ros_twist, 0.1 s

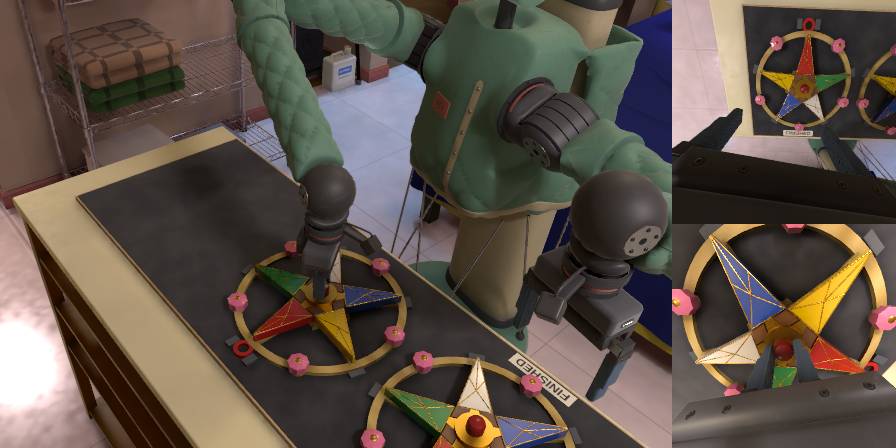R 653 290 65, 0 0 -100, 69 73 0, 26. L 566 699 277, 0 0 -100, 0 -100 0, 110. Camera 1062 968 842, -42 -66 -63, -87 49 6

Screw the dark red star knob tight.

right_twist: {linear: {x: 0.000, y: 0.000, z: 0.000}, angular: {x: 0.00, y: 0.00, z: 0.00}}
right_gripper: {position: 0.019}
left_twist: {linear: {x: 0.000, y: 0.004, z: -0.003}, angular: {x: 0.00, y: 0.00, z: 0.00}}
left_gripper: {position: 0.110}
